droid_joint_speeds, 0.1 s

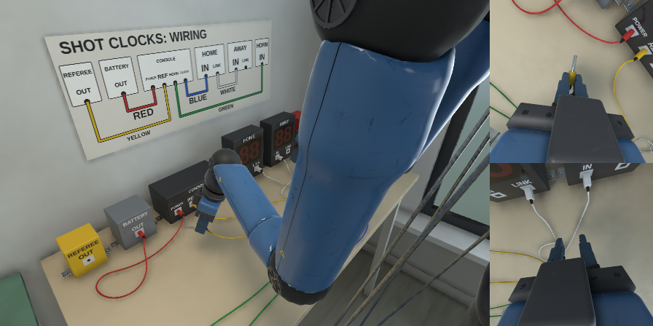R joints 23 10 90 9 -80 -23, 547 -379 111, 38 0 -93, 0 -100 0, 31. L joints -21 5 96 -17 -88 54, 507 127 106, 30 21 -93, 57 -82 0, 12. Torso joints 787. Base. Camera -6 448 640, 63 -61 -49, -71 -71 -3

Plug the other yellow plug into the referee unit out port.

[0.00, 0.00, 0.00, 0.00, 0.00, 0.00, 0.67, 0.85, 0.08, -0.24, 0.55, 0.55, -1.68, 1.00, 0.000, 0.000, 0.000, 0.00]
